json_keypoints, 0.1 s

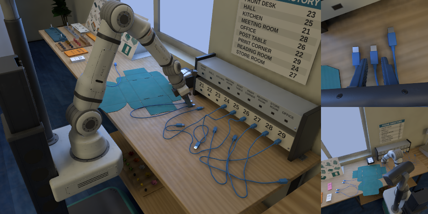R 588 10 29, 40 -11 -91, -26 -97 0, 25. Base. Camera -147 -878 745, 45 71 -55, 84 -54 0
{"arm": {"points": [539.4, 23.6, 138.3, 593.4, 32.0, 29.2, 582.0, -11.2, 29.4]}, "base": [0.0, 0.0, 0.000]}

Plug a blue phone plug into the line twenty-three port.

{"arm": {"points": [543.7, 21.9, 126.8, 598.2, 30.5, 18.0, 586.8, -12.8, 18.0]}, "base": [-0.1, 0.0, 0.000]}
